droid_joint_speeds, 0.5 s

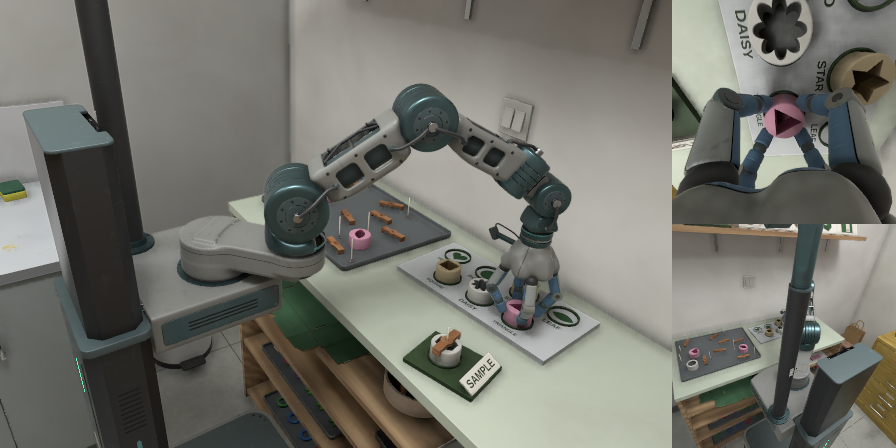R joints 51 -24 47 81 0 52 17, 575 -349 47, 0 -1 -100, 71 -70 1, 49, tips 0 -33 157, 35 0 157, 0 34 158, -34 0 157. Torso joints 591. Base. Camera -273 -868 713, 51 72 -47, 82 -57 3

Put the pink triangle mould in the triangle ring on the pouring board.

[0.00, 0.00, 0.00, 0.00, 0.00, 0.00, 0.00, 0.57, 0.000, -0.025, 0.002, 0.022, -0.001, 0.002, 0.000, 0.027, 0.000, -0.024, 0.000, 0.002, 0.000, 0.000, 0.000, 0.000]
